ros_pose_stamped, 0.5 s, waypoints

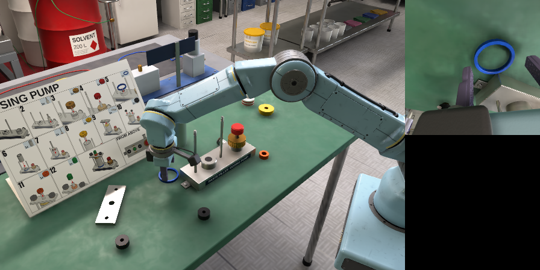R 666 249 34, -1 0 -100, 34 -94 0, 69. Base. Camera 241 816 693, 38 -71 -59, -88 -48 0
pose: {position: {x: 0.6657, y: 0.2493, z: 0.0337}, orientation: {x: -0.985, y: -0.170, z: 0.005, w: 0.000}}
gripper: {position: 0.0694}
base: {forward: 0.0000, left: 0.0000, turn_left: 0.000}

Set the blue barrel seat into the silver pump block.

pose: {position: {x: 0.6659, y: 0.2481, z: 0.0146}, orientation: {x: -0.985, y: -0.171, z: 0.005, w: 0.000}}
gripper: {position: 0.0644}
base: {forward: 0.0000, left: -0.0001, turn_left: 0.000}
